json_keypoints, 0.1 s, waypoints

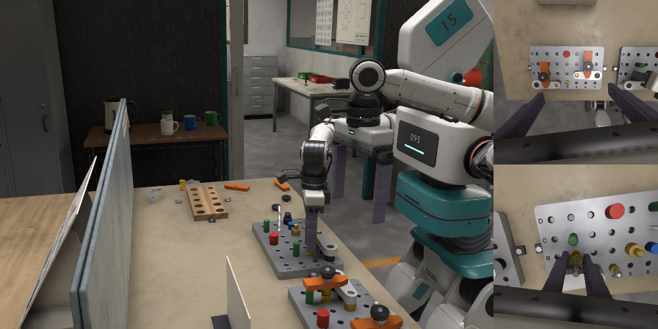R 499 106 906, 0 0 -100, -25 -97 0, 30. L 499 360 1126, 0 0 -100, 17 -99 0, 128. Base. Camera 890 1137 1476, -20 -93 -30, -98 21 0
{"right": {"points": [498.8, 106.8, 1025.7, 505.3, 130.5, 905.7, 492.8, 82.3, 905.8]}, "left": {"points": [499.2, 360.1, 1246.0, 511.7, 287.2, 1126.0, 486.7, 433.0, 1126.1]}, "base": [0.0, 0.0, 0.000]}

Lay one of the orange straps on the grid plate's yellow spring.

{"right": {"points": [498.9, 106.2, 1065.1, 505.3, 130.3, 945.1, 492.9, 82.1, 945.1]}, "left": {"points": [498.3, 360.9, 1246.1, 510.8, 288.1, 1126.1, 485.8, 433.9, 1126.1]}}
